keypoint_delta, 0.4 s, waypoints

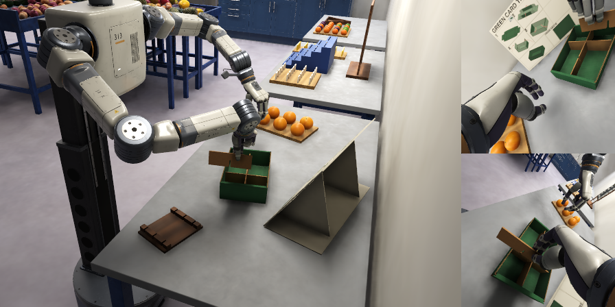R 50 641 1100, -1 100 0, 7 0 100, 0, tips 15 40 124, 24 54 125, 6 53 126, -10 43 56, -22 42 51. L 119 621 1373, 0 100 0, -73 0 68, 18, tips 15 -30 124, 23 -63 125, 6 -63 125, -10 -41 66, -22 -39 59. Base. Camera 1624, 2 50 87, 100 -4 0

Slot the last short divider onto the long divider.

R565503574494500498511499503t501511496i499497499m500494497r500500500l500500500 L500500500496500503503500497t500500500m500500500r500500500l500500500 B500500500
